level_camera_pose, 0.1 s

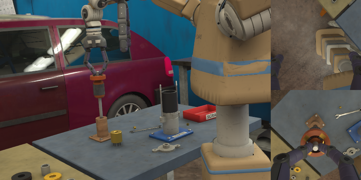R -169 182 1369, 0 100 0, 100 0 -1, 6, tips 0 -13 145, 0 10 146. L -25 43 777, 0 100 0, 3 0 100, 126, tips 0 75 146, 0 -74 147. Base. Camera 470, -1 19 98, 100 7 0
R458545592500600500600500499006t500500500i500500500 L494511444500600500503500600126t500500500i500500500 B500500500

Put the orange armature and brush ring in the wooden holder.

R458546592500600500600500499000t500523488i500466478
